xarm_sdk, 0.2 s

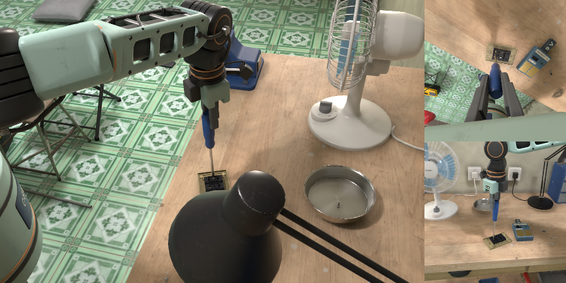R 568 -183 180, 0 0 -100, -2 -100 0, 19. Camera 269 -782 775, 32 65 -69, 87 -49 -5
arm.set_servo_cartesian([568.2, -183.3, 180.5, 179.9, 0.2, -1.0])
arm.set_gripper_position(199)

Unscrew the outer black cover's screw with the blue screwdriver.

arm.set_servo_cartesian([568.1, -183.9, 185.0, 179.9, 0.2, -8.7])
arm.set_gripper_position(0)
